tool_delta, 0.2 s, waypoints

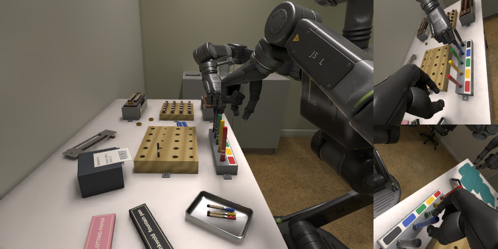R 118 258 747, 0 100 1, 33 0 -95, 9, tips 15 30 124, 15 64 125, 7 44 74, -10 40 66, -22 39 59. L 139 179 507, 0 100 0, 57 0 -82, 6, tips 15 -32 125, 15 -61 125, 7 -44 75, -9 -41 66, -21 -39 60. Base. Camera 402, 0 39 92, 100 -1 0

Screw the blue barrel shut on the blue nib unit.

R499501500499499441499t500500500i500500500m500500500r500500500l500500500 L499500500500500500500t500500500i500500500m499500499r500500500l500500500 B500500500
